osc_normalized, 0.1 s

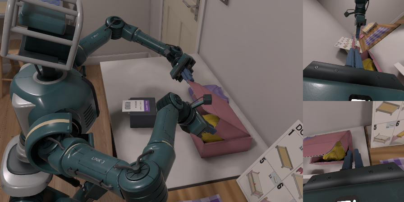R 520 -176 187, 76 7 -65, 10 -99 1, 9. L 530 75 214, 0 -100 0, -53 -1 -85, 2. Base. Camera 154 -796 830, 20 77 -61, 97 -22 3

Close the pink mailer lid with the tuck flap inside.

[0.007, 0.001, 0.038, -0.002, 0.029, 0.013, 0.83, 0.000, 0.000, 0.000, 0.000, 0.000, 0.000, 1.00, 0.000, 0.000, 0.000]
